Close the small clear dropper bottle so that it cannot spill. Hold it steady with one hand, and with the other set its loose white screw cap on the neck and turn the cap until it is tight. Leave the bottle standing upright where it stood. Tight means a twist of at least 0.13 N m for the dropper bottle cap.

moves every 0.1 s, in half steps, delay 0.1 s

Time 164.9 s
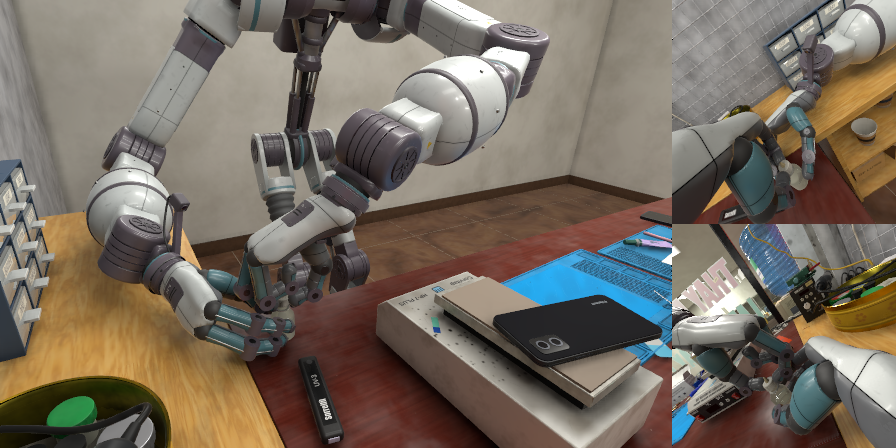C523 R481583363590541514516499401026t522533653i533579654m509580654e379554484 L482577363495600497592506540004t525460633i527428635m509444579e583498454

L495502502501570498500
L495502502501580498500
L494500504500586500500
L496500505500576500500
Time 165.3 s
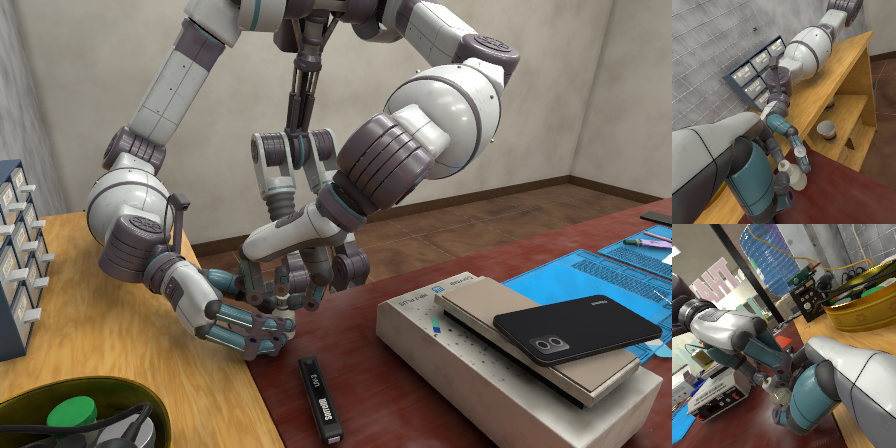C523 R481582363590541514516499401026t521533653i533579654m509580654e379554484 L481577363494600500599506489004t524460632i527428635m509444579e565502450

L499500504499558497500t501497499i501504498
L502500501500530496500t500499500i500501500
L503500499500510496500t501500500i500499500
Lt501500500
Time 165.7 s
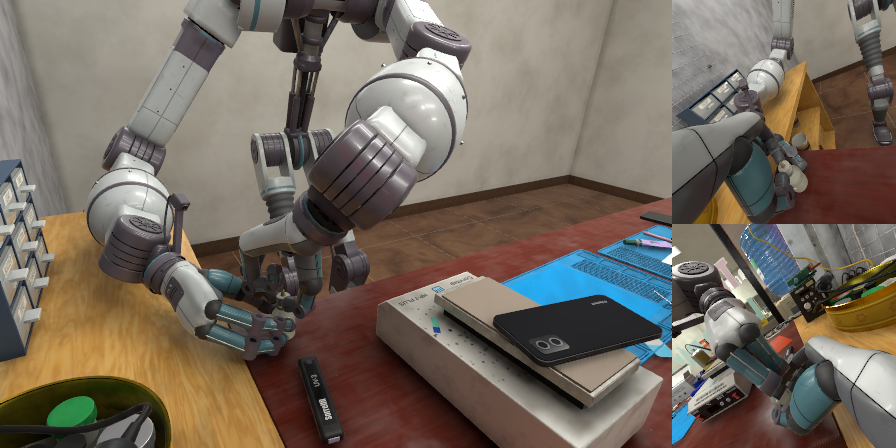C523 R481582363590541514516499401026t521533653i533579654m509580654e379554484 L480577364494600503586507449005t523461633i527427636m509444579e542497444

Lt501501499i500499499
hold
L503502499t501504500i500497499
Lt501508501i499490500m500501505
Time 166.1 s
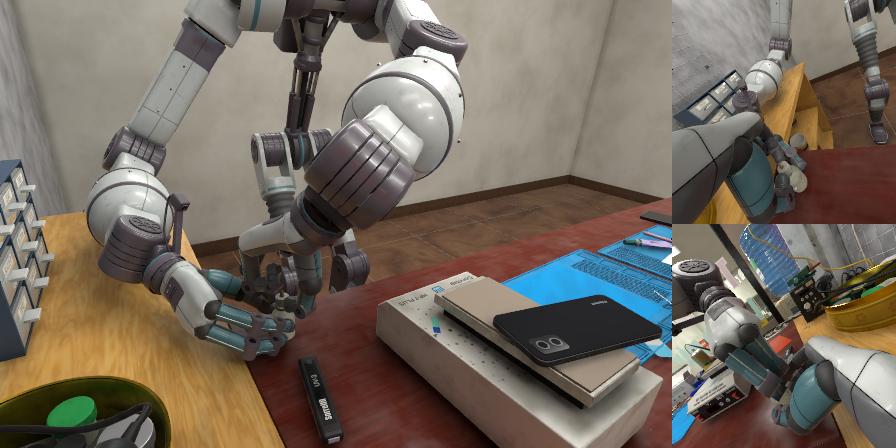C523 R481582363590541514516499401026t522533653i533579654m509579654e379554484 L480577364494600503585506448007t523463632i527426635m509444579e542497444

Lt501508501m500500507
Lt500502500i499495500m500500507
Lt500498500m500500507
Lt500496500i500501500m500501506
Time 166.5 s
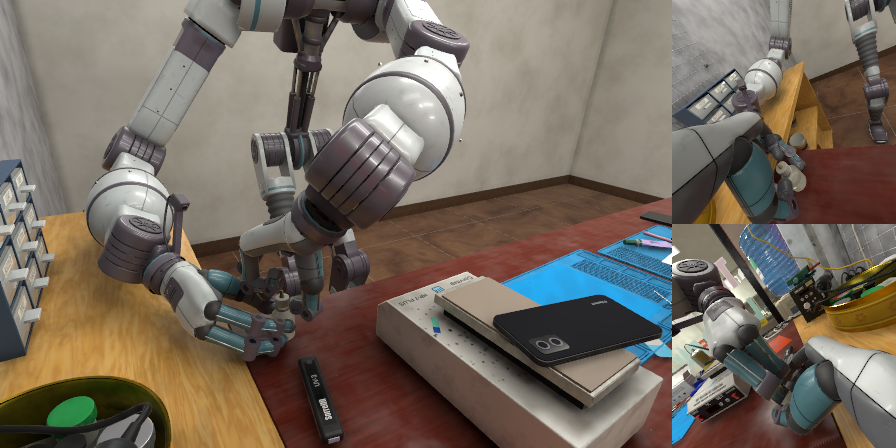C523 R481583363590541514516500401026t522533653i533579654m509579654e379554484 L481577364495600503586506449019t524470633i526416635m509445585e543497444

Lm500501505
Lm500500503
Lm500500502
L501502498500490500500e520500499
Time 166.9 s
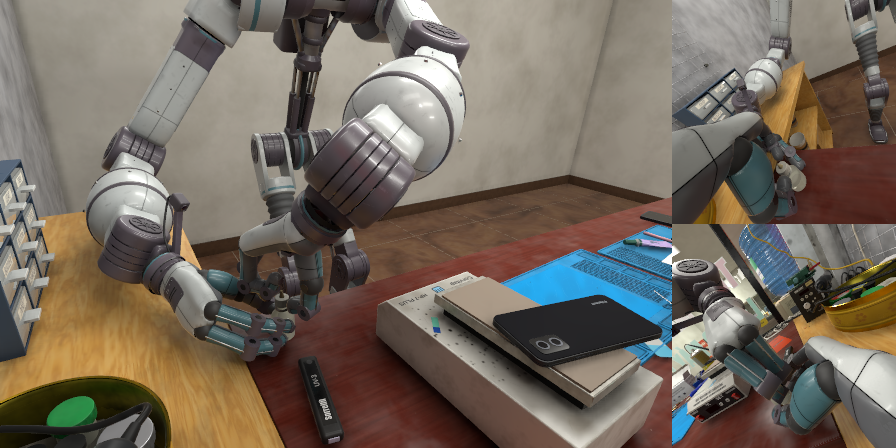C523 R481583363590541514516500401026t522533653i533579654m509579654e379554484 L481577364495600502586506449014t524466633i526417635m509446592e543497444

L501502496501464498500e577510511
L504502495500436500500
L508502497499422502500
L508498497499416504500e630514540
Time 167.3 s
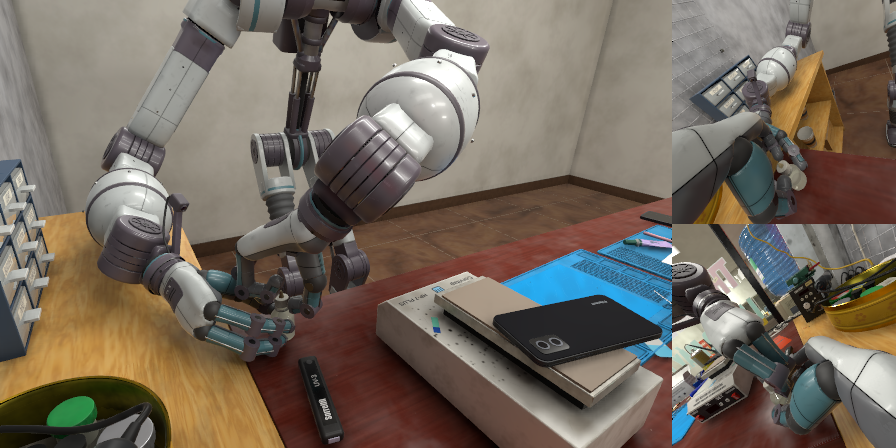C523 R481583363590541514516500401026t522533653i533579654m509579654e379554484 L481578363496600501598504478014t524466633i526417635m509446593e563501449

L503498499499422504500e609488530
L503500499499434502500
L504502500499442502500e560470513
L505500498497444501500
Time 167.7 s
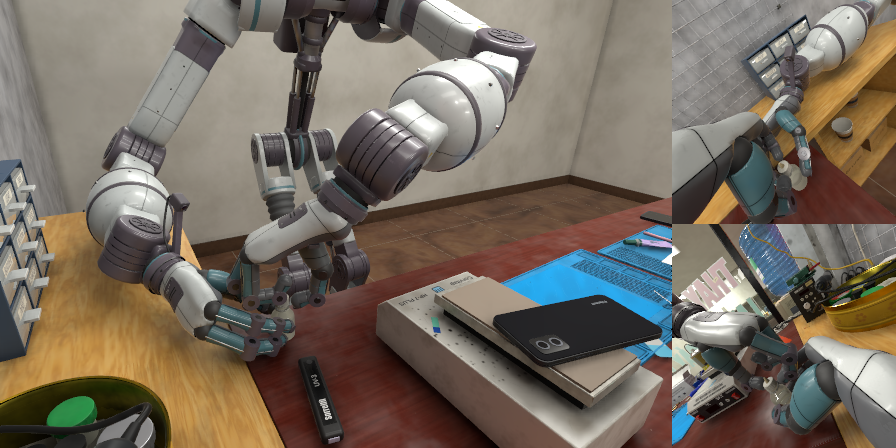C523 R481583363590541514516500401026t522533653i533579654m509579654e379554484 L482578363496600499595504531014t524466633i526417635m509446593e581496453

L504500500497446501500e540474507
L503502503499448502500e530508516
L503502503499450502500e520542525
L505502498497448501500e510554530
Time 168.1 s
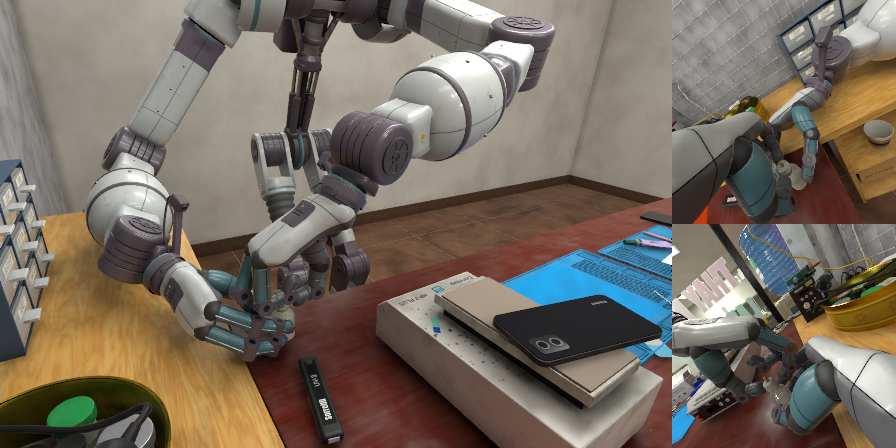C523 R481583363590540514516500401026t522533653i533579654m509580654e379554484 L483578364496600497579505561014t524466633i526418635m509446593e586494454

L504506500500442500500
L504504500501434498500i499498501
L504506500501428498500
L504506501499416497500i499497501
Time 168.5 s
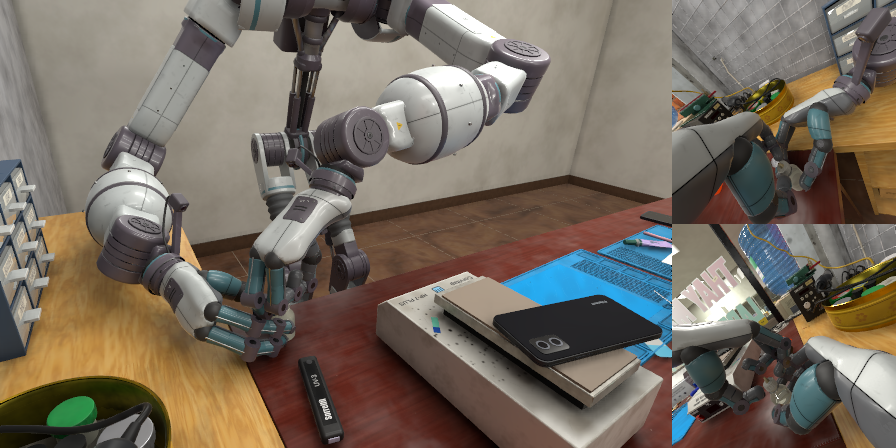C523 R481583363590540515516500401026t522533653i533580654m509580654e379553483 L483577364497600496548506588013t524466633i526419635m509446593e587505460

L503504503500402496500e430562503
L500502506500394496500
L497502507500392496500e392532479
L497502507500404496500i500501500e394512474
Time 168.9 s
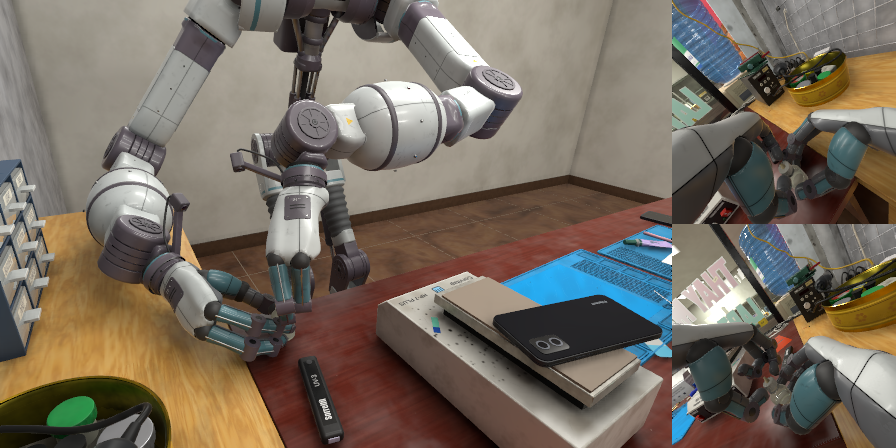C523 R481583363590541514516500401026t522533653i533579654m509580654e379554484 L485577364499600495481505598015t524466633i525416636m509446593e575518461

L498500506500422494500e405506480
L498502506502452494500
L497502503501480496500
hold
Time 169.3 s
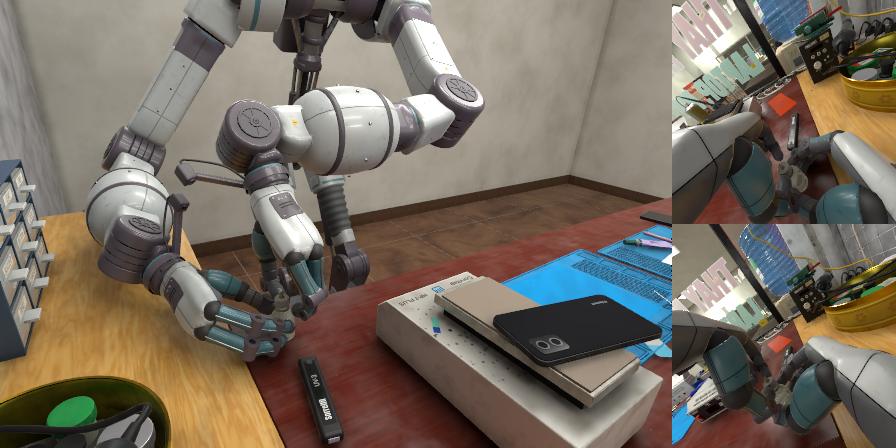C523 R481583363590541514516500401026t522533653i533579654m509580654e379554484 L485577365503600495432505573015t524467633i526417636m509446593e557521458

hold
hold
hold
R500502500
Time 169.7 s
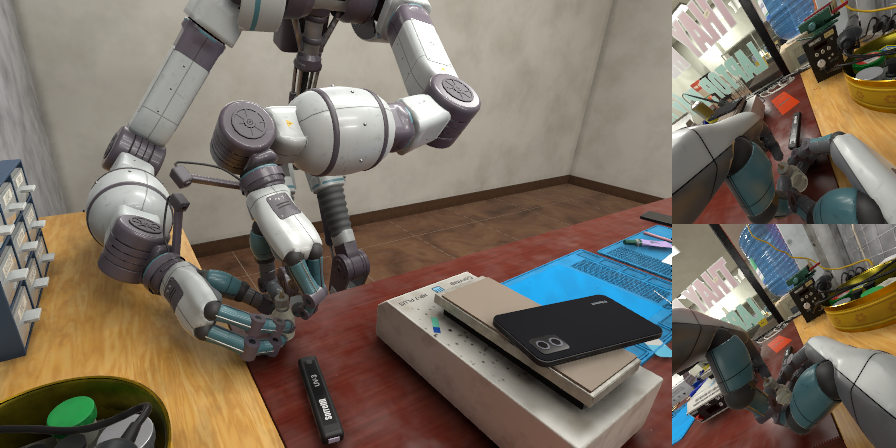C523 R481583363590541514516500401026t522533653i533579654m509580654e379554484 L485578365504600495430506572014t524466633i526417636m509446593e556521458

R500500500
hold
hold
L496496500t500497500i501504500
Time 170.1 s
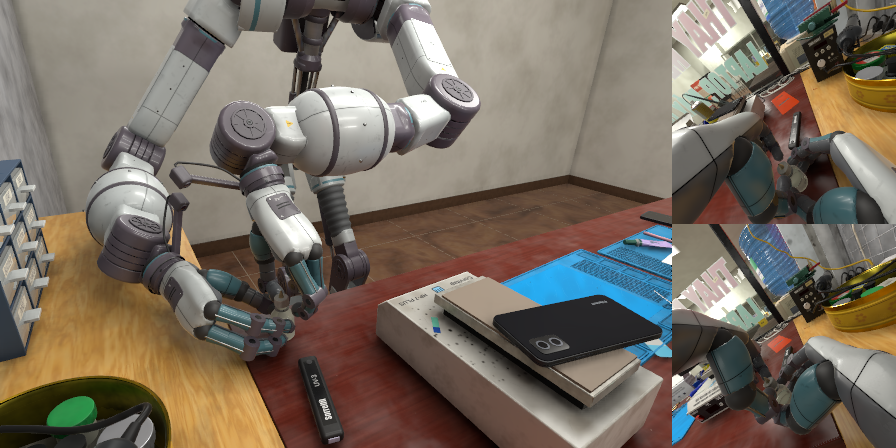C523 R481582363590541514516500401026t522533653i533579654m509580654e379554484 L485578365504600496431506572014t524466633i526417636m509446593e556521458

L492492499t500495500i501505500
Li501505500
Lt500502500i500505500
Li500505500
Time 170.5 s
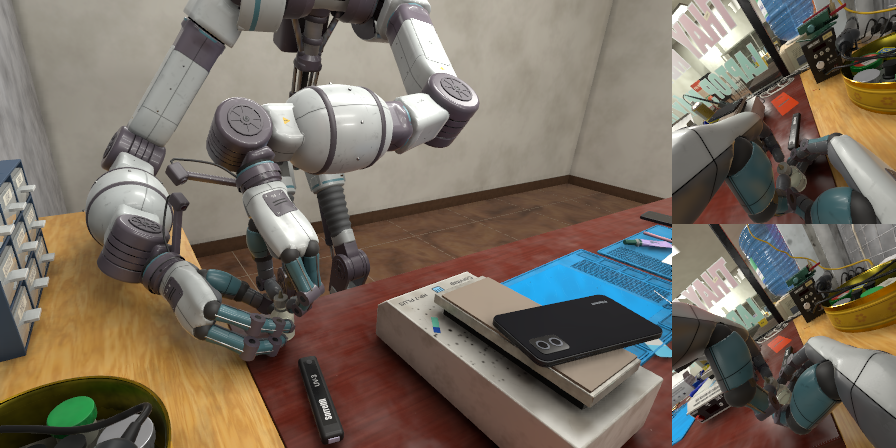C523 R481582363590541514516500401026t522534653i533579654m509580654e379554484 L483577365504600496431506572009t524463634i527422636m509446593e555521457

Li500505500
Li501505500
L500500500500504500500i501505500
L501500498500530500500t500499500i500501500
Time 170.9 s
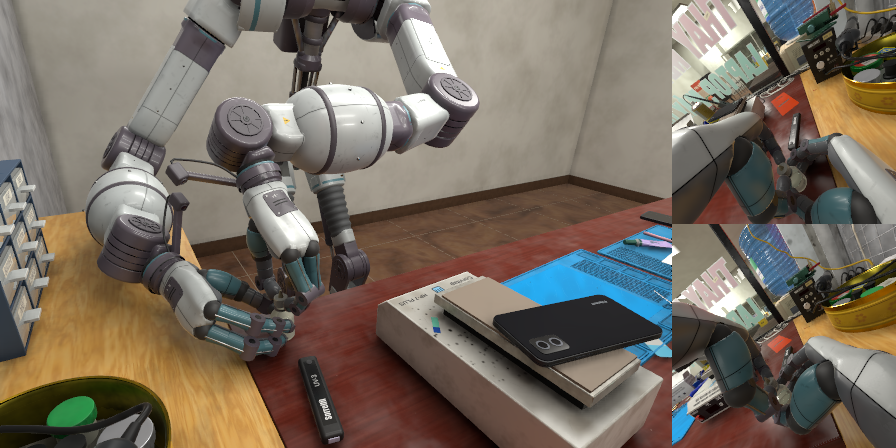C523 R481582363590541514516500401026t521533653i533579654m509580654e379553484 L484576365504600496431506572009t524466633i527428636m509446593e555521458

L501502498502560501500t501494498i501504497m500500498e575484506
L503502497502584501500t501489496i502509494m500501496
R503502499 L501502496501598503500t501485494i502513492e609464513
L500500496500604504500t501487495i502513493m500500496
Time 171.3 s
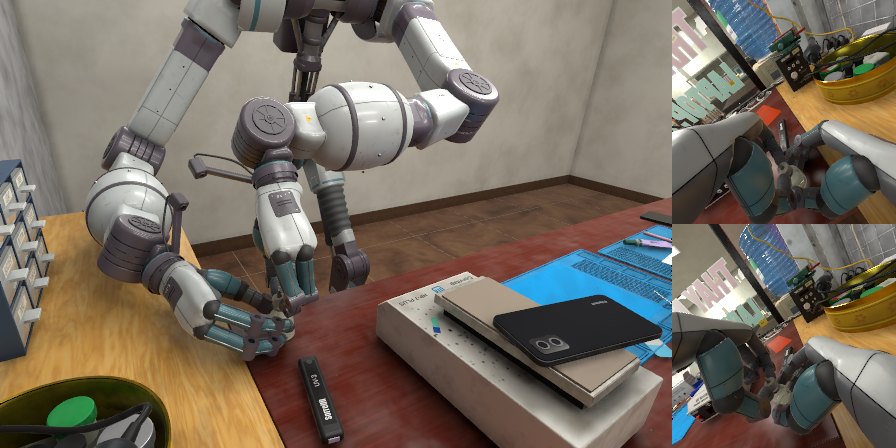C523 R481582363590541514516500401026t521533653i533579654m509580654e379554484 L484577365503600495462506592005t525463633i528429635m509446591e568518459

Rt500518495i500492498 L500498496500602504500t501486495i503515493m500500496e590444507
L499498497500592504500m500500496
L499498497500580504500m500500496
R500502500 L498500499502572505500m500500496e526440484
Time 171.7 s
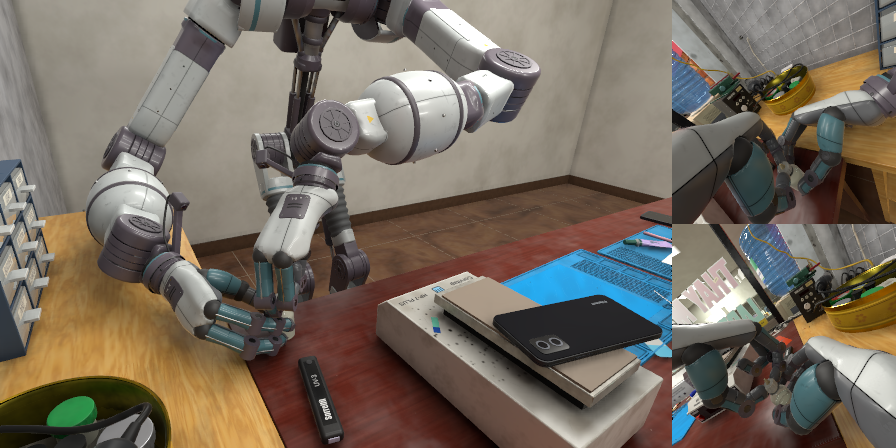C523 R481582363590541514516500401026t521533653i534578654m509580654e379554484 L483577364500600494533505594003t524462633i529430635m509446586e585507459

L498498499503564503500
L500498496501556503500m500500496
L499498497501554503500
R499502497 L501498498501554503500
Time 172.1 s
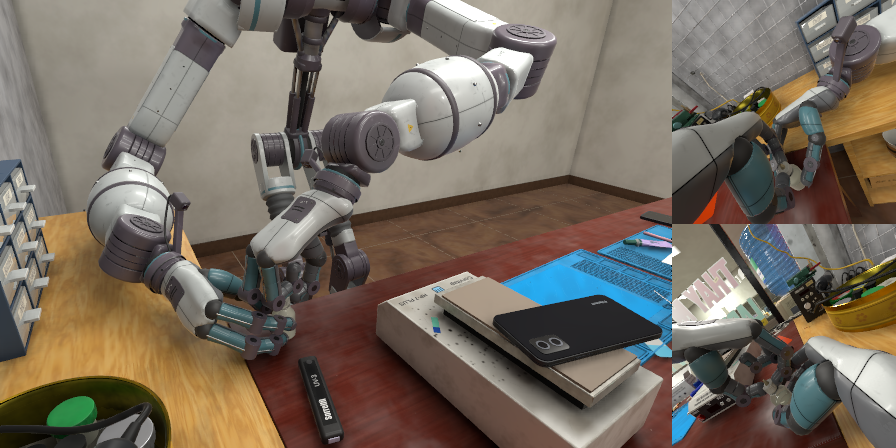C523 R481582363590541514516500401026t521533653i535578654m509580654e379554484 L483577364497600496572505569003t524462633i529430636m509446581e588496456

Rt502519495m499494498 L498498499501554503500m500498499
L498498499502556501500
L498498499502556501500
L497498501502562501500
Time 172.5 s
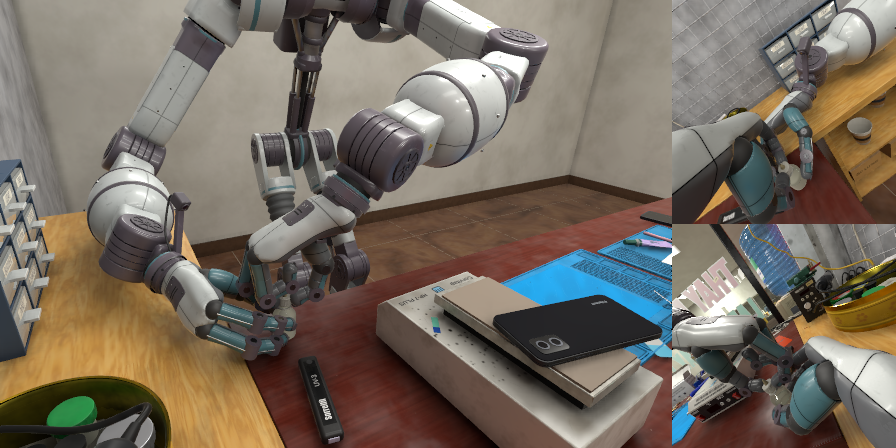C523 R481582363590541514516500401026t521533653i535579654m509580654e379554484 L482577364495600498595505530004t524462633i529430636m509444579e580501454

L497498501502570501500
L497498501502570501500
L497498501500560500500
L497496501501542498500
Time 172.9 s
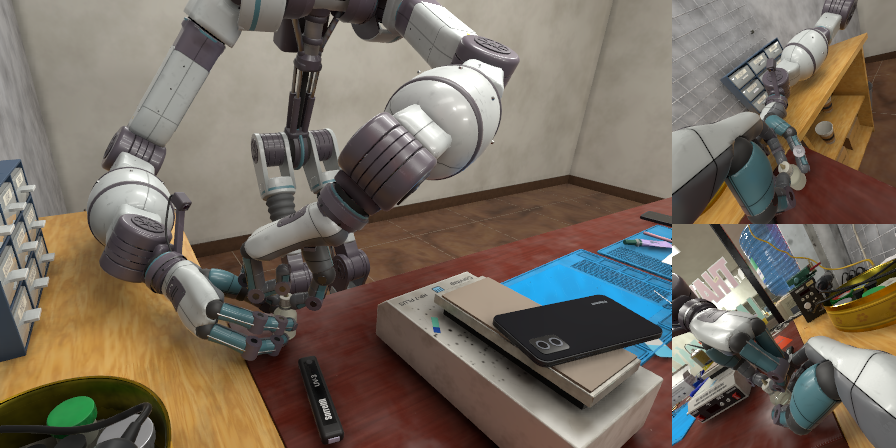C523 R481582363590541514516499401026t522533653i535579654m509579653e379554484 L482577364494600500599506488004t525462633i529430636m509444579e566502450

L499498502501520498500
L501498503501506498500
hold
L502498501
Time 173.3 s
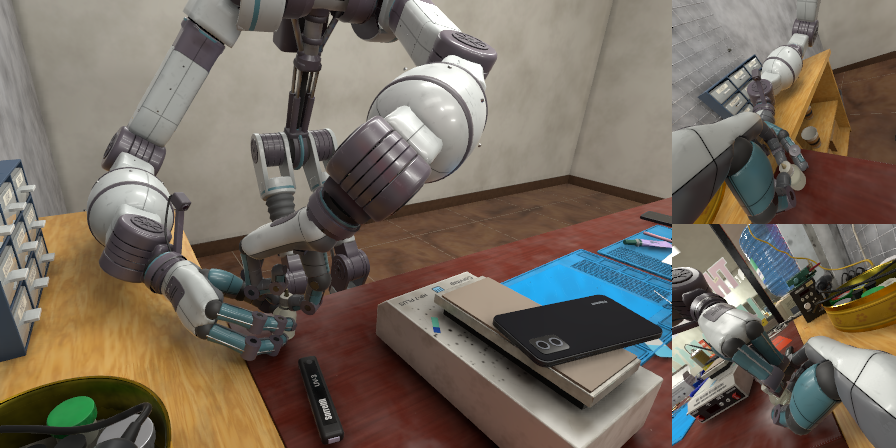C523 R481582363590541514515499401026t522532653i535578654m509579653e379554484 L481577364494600502595506470004t525462633i529430636m509444579e557501447

Lt501492497i500509496
Lt500499500i500501500
Lt500501500i501500500
Li501500499
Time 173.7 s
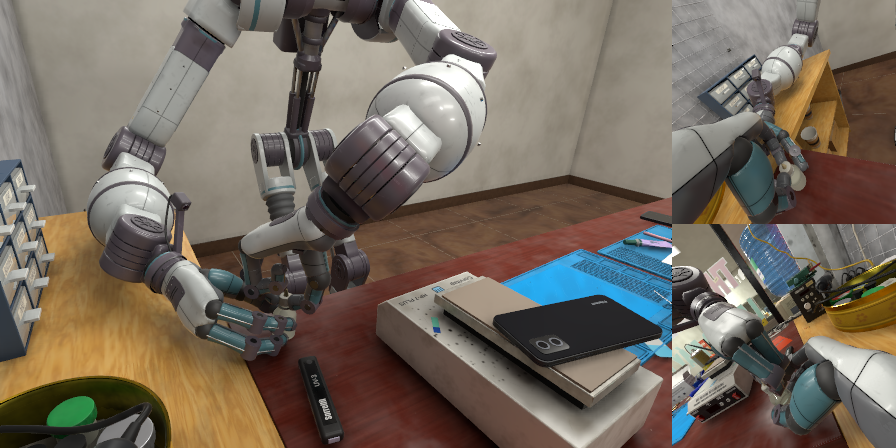C523 R481582363590541514516499401026t522532653i535578654m509579653e379554484 L481577364494600502595506469006t525463634i528429637m509444579e557501447

Lt500501499i500500498
Li500500499
Lt500505500i500497499
Lt500508501i499490498m500501506
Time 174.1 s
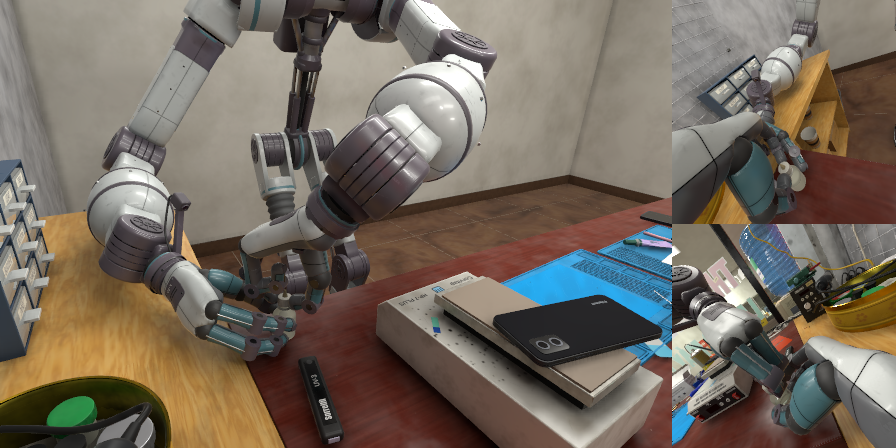C523 R481582363590541514516499401026t522533653i535579654m509580654e379554484 L481577364494600502595506469008t525464633i529427636m509444579e557501447

Lt499508500i498486498m500500507
Lt499503500i496489499m500500507
Lt499498499i497497500m500500507
Lt500496500i499502500m500501506
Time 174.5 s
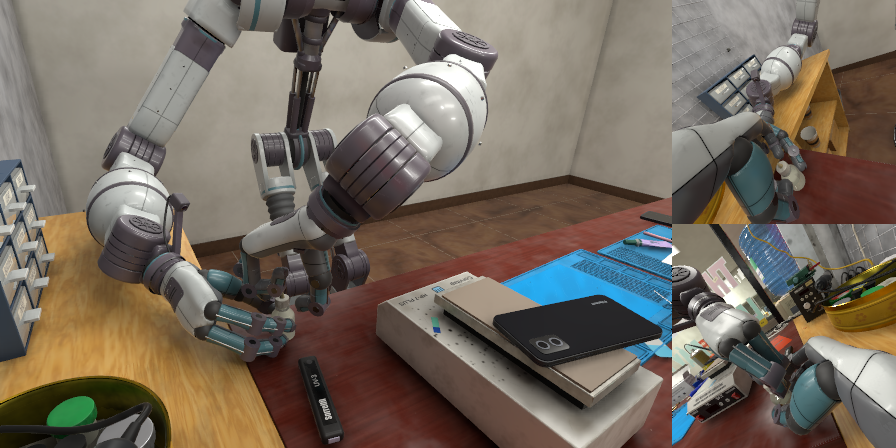C523 R481583363590541514516500401026t522533653i535579654m509580654e379554484 L482577364495600502595506469023t524472633i527413635m509445586e557501447

Lm500501505
hold
Lt500499500
hold
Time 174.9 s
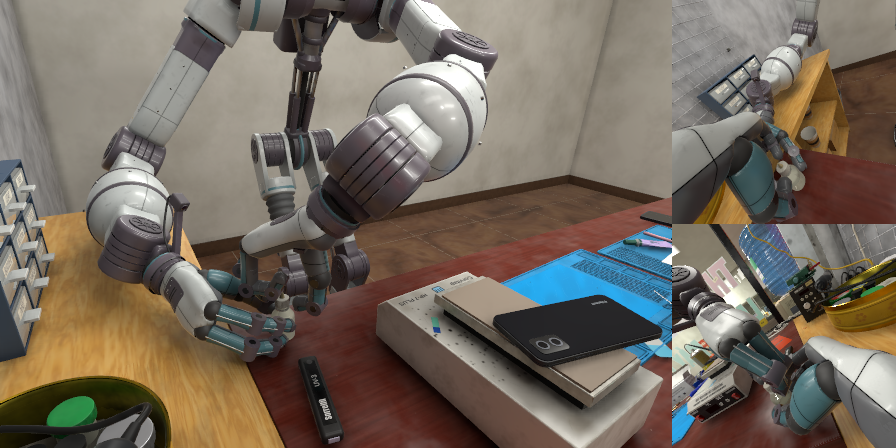C523 R481583363590541514516500401026t522533653i535579654m509580654e379554484 L482577364495600502595506469017t524468633i526415635m509446592e557501447

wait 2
L503502499500472500500e549504513
L503502499500442500500i500501500
L507500498500430500500t500495499i500505499m500500498
R502500501 L504498500499428502500t500499500i499500500m500500501
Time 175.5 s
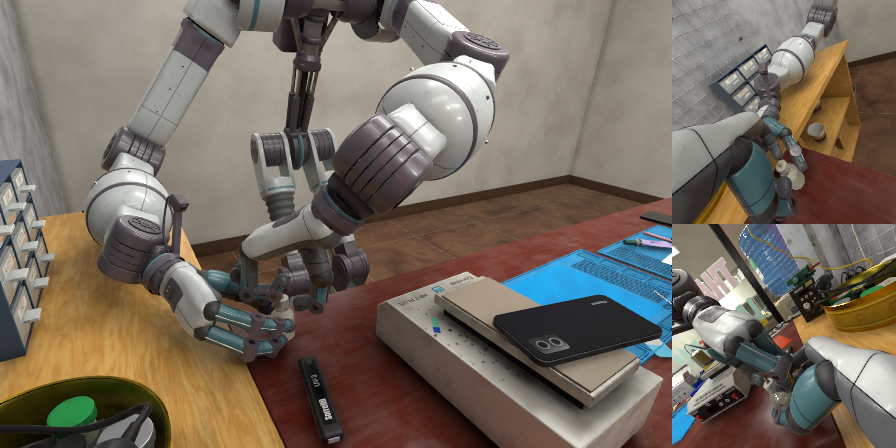C523 R481583363590540514516500401026t522533653i535579655m509580654e379554484 L482577364495600501599505489016t524468633i526416635m509446592e566502450

L503500499497428501500t500496499i500503499m500500499e585486525
L502500501497434501500t500501501i500499501m500500501
L502498501499446504500t500499500i500503500m500500499e548484515
L499498502499468504500t500502501i500499501m500500501
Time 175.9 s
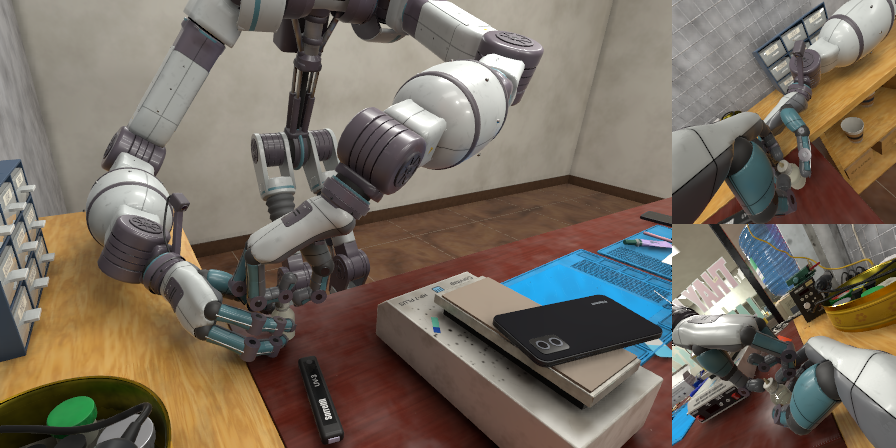C523 R481582363590541514516500401026t522533653i535579655m509580654e379554484 L483577364496600498592504539012t524464633i526418634m509446592e583499455

hold
hold
L501502498t500501500
Ri498491497m500494498
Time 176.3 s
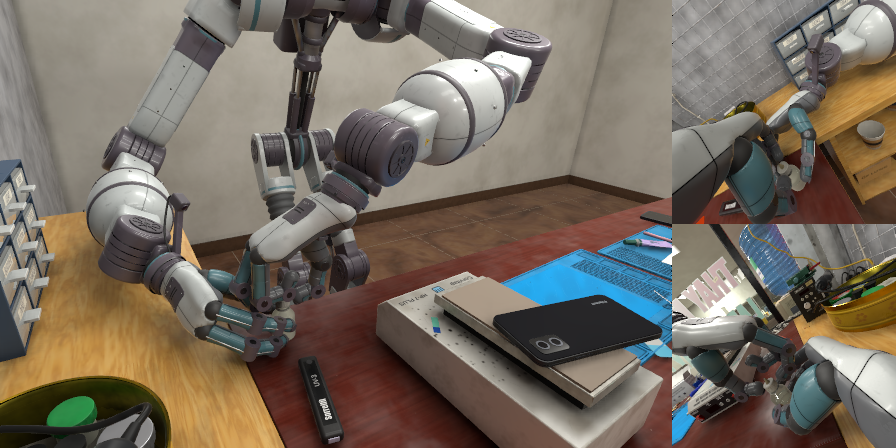C523 R481582363590541514516500401026t522533653i535579655m509580654e379554484 L482577364495600497586506551014t524466633i526418635m509446593e586499456

hold
hold
L500500500
hold
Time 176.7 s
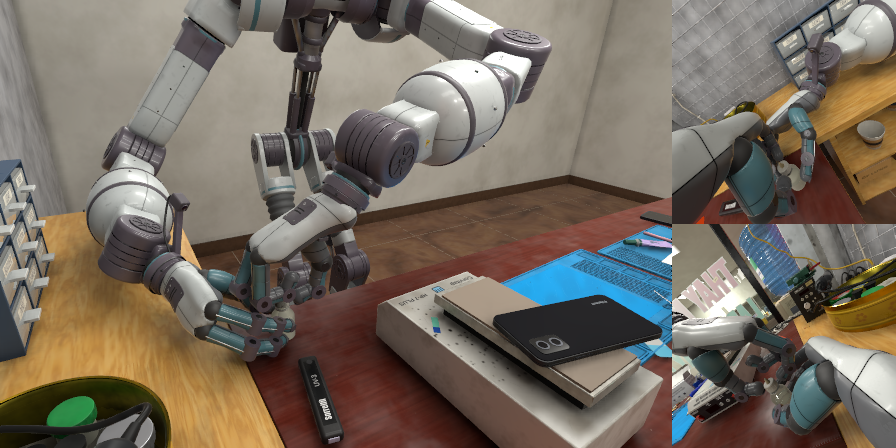C523 R481582363590541514516500401026t522533653i534579654m509580654e379554484 L483577364495600497586506551014t524466633i526418635m509446593e586499456

hold
L499500504t500498500i500502500
L496502505t500495500i500505500
hold
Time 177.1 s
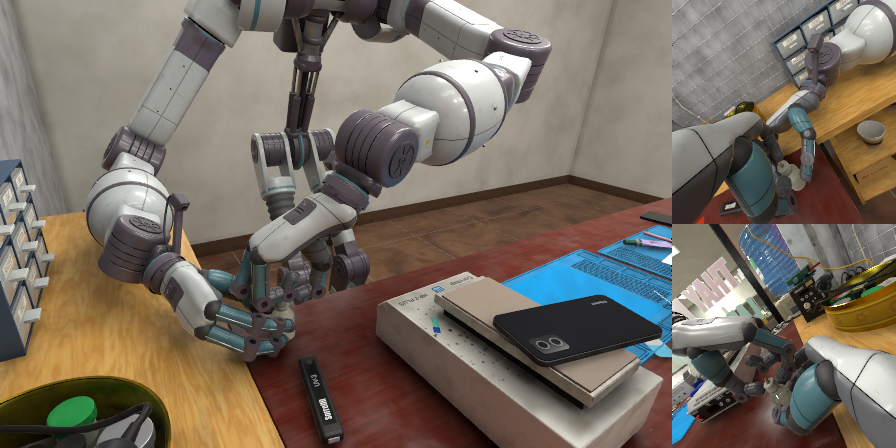C523 R481582363590541514516500401026t522533653i534579654m509580654e379554484 L482577364495600497586506551014t524466633i526418635m509446593e586499456

Li501505500
Li501505500
Lt500499500i501505500
Lt500501499i500502499
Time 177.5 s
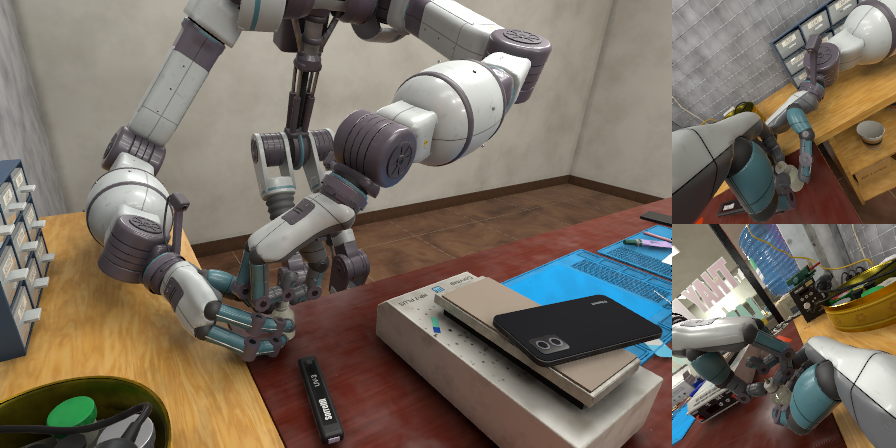C523 R481582363590541514516500401026t522533653i534579654m509580654e379554484 L482577364495600497586506551006t524462634i527424636m509446593e586499456

L500500500501504498500t501494496i501506496m500500497
L500500500501522498500t502488494i502511494m500501496
L498500499500544500500t501487494i502512494
L497500501499556502500t501486495i502514494m500500496
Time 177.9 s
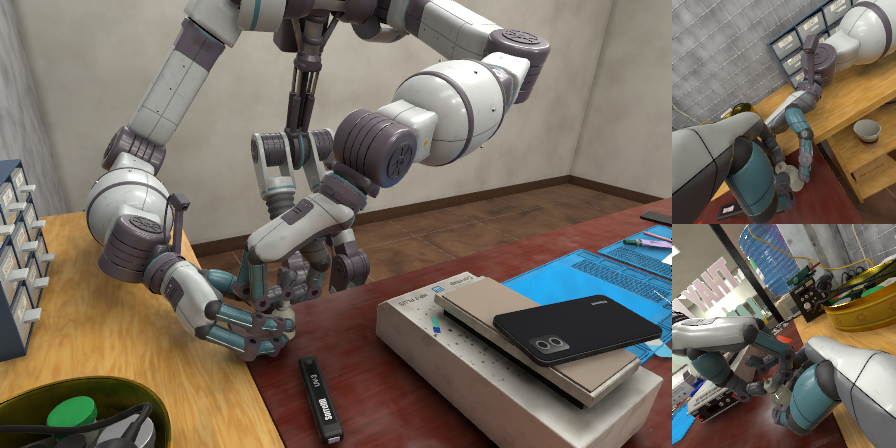C523 R481582363590541514516500401026t522533653i534579654m509580654e379554484 L482577364496600497589505546004t525461632i527426634m509446590e585499456

L497498501500560500500m500500496
L497500501500554500500m500500496
L497500501502544501500m500500496
L499500502503526499500m500500496
